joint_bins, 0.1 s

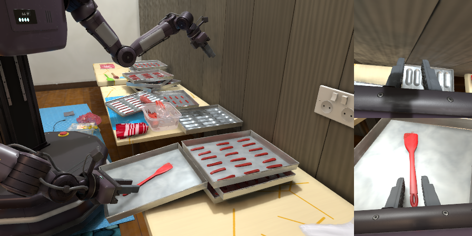R joints 19 35 -49 70 -30 19 15, 497 -74 18, 37 81 -45, 92 -39 5, 28. L joints 19 28 52 87 -62 -73 -124, 487 666 293, 53 38 -76, 69 -71 13, 28. Torso joints 360. Camera 868 -559 481, -39 84 -38, 91 42 0

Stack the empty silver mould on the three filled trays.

131 130 120 128 134 130 133 65 128 128 128 128 128 128 128 66 128
